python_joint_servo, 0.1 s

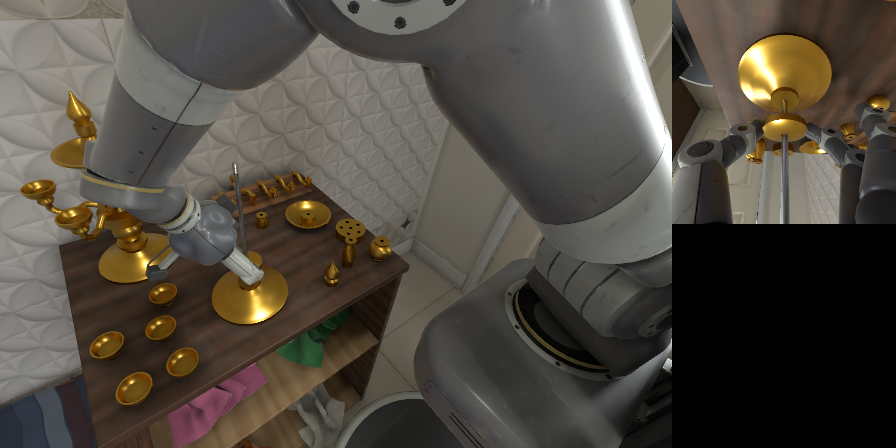R joints -69 44 -34 100 -20 67 17, 491 247 104, 7 -49 -87, 99 10 3, 47, tips 0 -36 176, 30 94 176, 0 35 178, -30 95 176. Torso joints 736. Base. Camera 57 399 571, 59 -50 -63, -59 -80 8
arm.servo_j([-1.201, 0.776, -0.600, 1.751, -0.354, 1.164, 0.298])
arm.gripper.move(0.047)
arm.move_thumb(0.000, -0.036, 0.176)
arm.move_index(0.030, 0.094, 0.176)
arm.move_middle(0.000, 0.035, 0.178)
arm.move_ring(-0.030, 0.095, 0.176)
torso.move(0.736)
base.move(0.000, 0.000, 0.000)

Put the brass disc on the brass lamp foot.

arm.servo_j([-1.188, 0.819, -0.578, 1.758, -0.320, 1.096, 0.331])
arm.gripper.move(0.033)
arm.move_thumb(0.000, -0.013, 0.169)
arm.move_middle(0.000, -0.001, 0.165)
arm.move_ring(-0.030, 0.094, 0.176)
